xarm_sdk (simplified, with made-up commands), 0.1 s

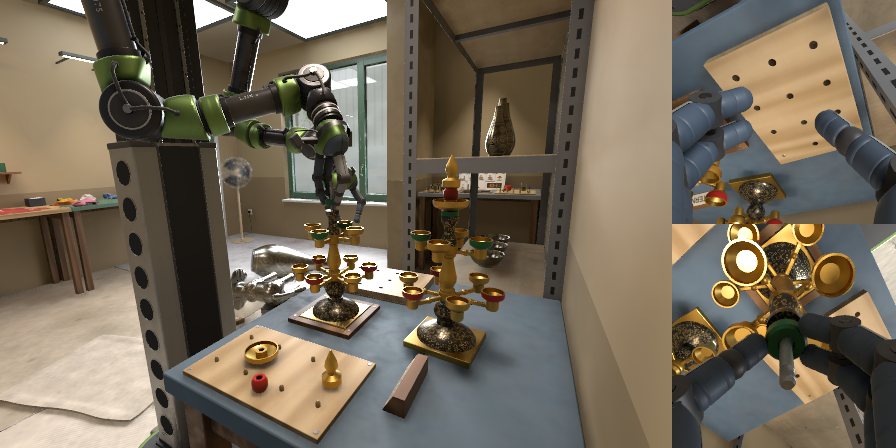R 400 5 260, -2 1 -100, -86 51 2, 19, tips 0 -19 144, 12 18 146, -12 17 146. L 305 240 168, 18 -10 -98, 51 86 0, 40, tips 0 29 145, 12 -28 147, -12 -28 146. Base. Camera 748 -556 333, -51 84 -19, 86 51 -3
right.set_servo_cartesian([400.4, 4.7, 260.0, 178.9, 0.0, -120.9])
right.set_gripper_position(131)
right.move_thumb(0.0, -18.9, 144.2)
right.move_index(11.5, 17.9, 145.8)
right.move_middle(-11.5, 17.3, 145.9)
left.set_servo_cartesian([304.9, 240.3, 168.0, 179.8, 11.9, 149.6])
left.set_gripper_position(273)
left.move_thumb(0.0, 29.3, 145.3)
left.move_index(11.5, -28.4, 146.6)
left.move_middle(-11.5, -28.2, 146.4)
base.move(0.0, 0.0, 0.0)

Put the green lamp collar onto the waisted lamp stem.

right.set_servo_cartesian([400.9, 4.5, 248.4, 178.9, 0.1, -120.9])
right.set_gripper_position(34)
right.move_thumb(0.0, -11.9, 141.8)
right.move_index(11.5, 10.5, 143.2)
right.move_middle(-11.5, 11.6, 144.2)
left.set_gripper_position(275)
left.move_index(11.5, -28.6, 146.6)
left.move_middle(-11.5, -27.8, 146.4)
base.move(-0.1, -0.1, 0.0)
